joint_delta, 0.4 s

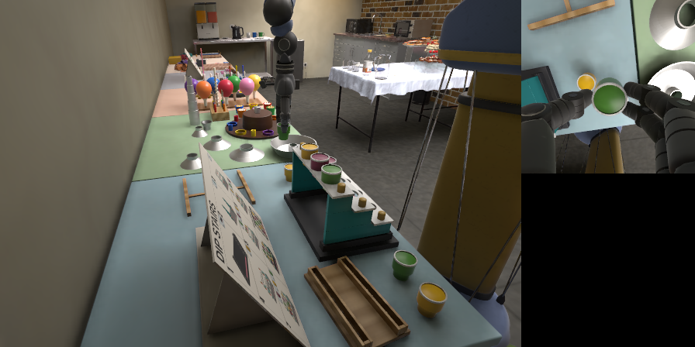R joints 89 85 -114 126 -69 -15 -99, 456 -530 197, 1 0 -100, -67 -74 -1, 38, tips 0 -31 176, 15 30 178, -15 30 178. Torso joints 881. Base. Camera 1178 183 543, -57 -67 -47, -75 66 -3

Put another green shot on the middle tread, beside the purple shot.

R539416526552435531611485t500507498i500495499m500495499 T502
